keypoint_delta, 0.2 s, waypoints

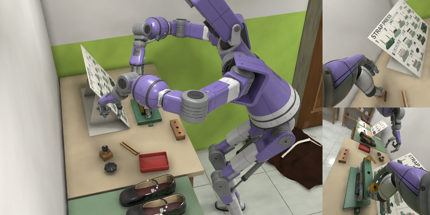R -135 982 1600, 0 100 0, -28 0 -96, 23, tips 15 26 124, 24 64 125, 6 63 125, -10 42 56. L -240 972 1276, 0 100 0, 93 0 -36, 43, tips 15 -18 124, 23 -76 125, 6 -76 125, -10 -40 66. Base. Camera 1155, -2 59 80, 100 3 0

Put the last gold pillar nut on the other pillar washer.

R499501500498500487506500513t502517495i499491498m500492497r500501500 L500499500501501501501501501t500500500i500499501m500500500r500500500 B500500500
